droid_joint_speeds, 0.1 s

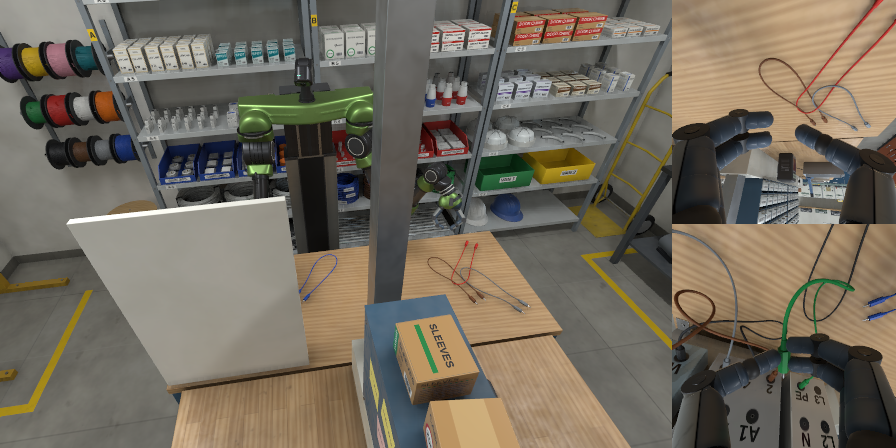R joints 7 33 118 -26 -110 -140, 606 -316 172, 26 9 -96, -49 87 -5, 5, tips 0 -12 127, 12 11 129, -12 10 130. L joints 49 17 136 8 -105 -142, 433 499 149, 47 -18 -86, 34 94 0, 21, tips 0 20 130, 12 -19 131, -12 -19 130. Torso joints 538. Base. Camera 1507 -76 1113, -77 9 -63, 14 99 -3

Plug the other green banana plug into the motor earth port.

[0.50, 0.24, -0.59, 0.17, 0.02, 0.09, 1.00, 0.000, 0.000, 0.000, 0.000, 0.000, 0.000, 0.000, 0.000, 0.000, 0.00, 0.00, 0.00, 0.00, 0.00, 0.00, 0.83, 0.000, 0.000, 0.000, 0.000, 0.000, 0.000, 0.000, 0.000, 0.000, 0.000, 0.000, 0.000, 0.00]
